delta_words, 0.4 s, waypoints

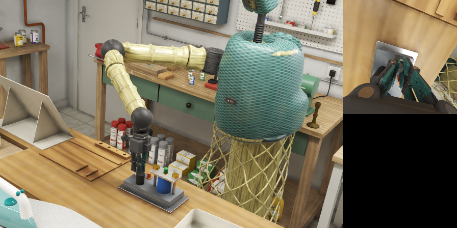R -52 961 1637, 0 100 0, 56 0 83, 10. Camera 1042, 4 39 92, 100 -9 0

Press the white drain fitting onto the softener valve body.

R down 9 tipaway 0 close 10
